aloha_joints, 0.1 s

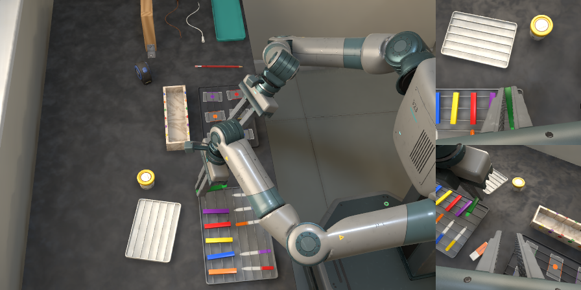R joints 50 41 -34 135 -129 106 46, 588 -217 144, 59 16 -79, 26 -97 0, 28. L joints 76 2 -69 78 55 -100 -111, 704 -71 74, 28 1 -96, 5 -100 0, 13. Torso joints 603. Camera 817 714 1437, -12 -56 -82, -98 19 1
[1.320, 0.035, -1.210, 1.359, 0.955, -1.753, -1.929, 0.10, 0.866, 0.718, -0.588, 2.362, -2.255, 1.848, 0.803, 0.22, 0.603]

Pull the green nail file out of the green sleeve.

[1.386, -0.036, -1.160, 1.144, 0.997, -1.787, -1.904, 0.00, 0.952, 0.655, -0.744, 2.328, -2.305, 1.832, 0.893, 0.22, 0.603]
